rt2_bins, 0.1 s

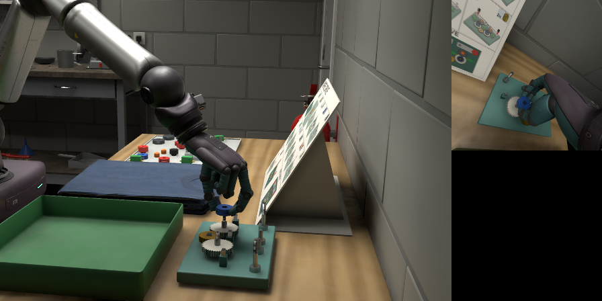R 631 -173 84, 0 0 -100, 97 -22 0, 24, tips 16 27 124, 23 66 125, 6 66 125, -10 43 56, -22 42 51. Base. Camera 735 -1097 412, -11 97 -24, 99 12 2

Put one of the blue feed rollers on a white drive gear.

0 128 128 127 128 128 128 230 128 128 128 128 128 128 128 128 128 128 128 128 128 128 128 128 128 128
